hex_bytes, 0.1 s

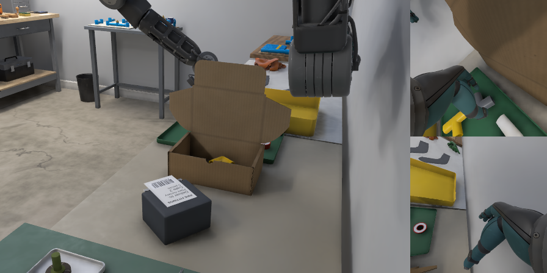R 341 224 977, -12 99 -7, 78 13 62, 96, tips 15 -12 123, 21 106 124, 4 106 125, -13 107 122. L 88 462 1106, -2 100 0, -85 -1 52, 33, tips 15 -14 125, 15 -81 126, 7 -43 74, -10 -40 66. Base. Camera 1330, 2 40 91, 100 -4 0

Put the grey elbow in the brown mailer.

8008008008008008000008008008008008008008008008008008008008007EF876800800800BC58017F2800800817800800800800800800800800800800
